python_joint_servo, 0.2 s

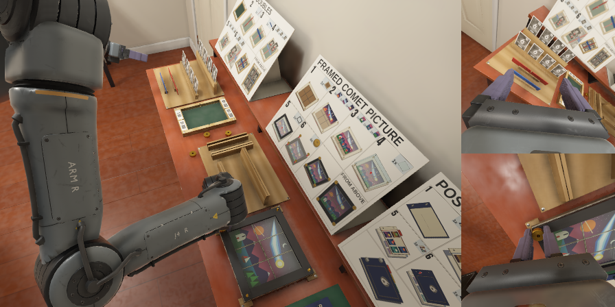R joints -40 30 14 109 -61 -53 -169, 165 -393 38, 0 0 -100, 80 -60 0, 24. L joints -38 32 8 115 -18 -12 -128, 394 327 172, 80 -26 -53, -8 -94 34, 94. Torso joints 606. Base. Camera -54 -654 807, 44 45 -78, 71 -70 -1
right.servo_j([-0.702, 0.526, 0.239, 1.900, -1.058, -0.929, -2.947])
right.gripper.move(0.024)
left.servo_j([-0.661, 0.565, 0.132, 2.011, -0.322, -0.215, -2.227])
left.gripper.move(0.094)
torso.move(0.606)
base.move(0.000, 0.000, 0.000)

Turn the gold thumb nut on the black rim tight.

right.servo_j([-0.703, 0.497, 0.266, 1.906, -1.079, -0.939, -2.523])
right.gripper.move(0.016)
left.servo_j([-0.662, 0.567, 0.135, 2.014, -0.323, -0.216, -2.224])
torso.move(0.605)
